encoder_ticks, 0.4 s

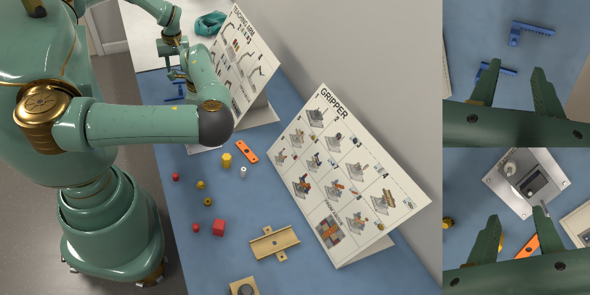R joints 98 22 -100 109 -123 97 -92, 420 -51 138, -1 0 -100, 50 87 0, 39. L joints 82 56 -84 124 112 -108 6, 407 235 124, 0 1 -100, -100 9 0, 38. Torso joints 285. Base. Camera 260 -754 847, 20 61 -77, 95 -31 0
3168,2302,916,3289,646,3153,997,39,2979,2689,1095,3455,3318,816,2122,38,285,0,0,2048

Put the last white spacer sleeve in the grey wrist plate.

3193,2412,888,3192,695,3122,799,39,2980,2688,1095,3455,3319,815,2123,38,286,0,0,2048
